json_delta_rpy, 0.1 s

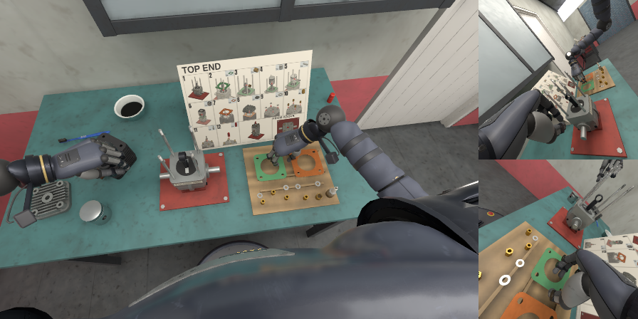R 401 -253 48, 2 -5 -100, 14 99 -4, 29, tips 15 25 124, 24 68 126, 6 68 125, -10 40 66, -21 39 59. L 419 200 213, 11 -41 -91, -24 87 -42, 0, tips 15 -38 124, 16 -54 125, 6 -43 73, -10 -40 65, -21 -39 59. Base. Head -16 63. Camera 111 -17 733, 43 -12 -89, -27 -96 0

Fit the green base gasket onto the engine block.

{}
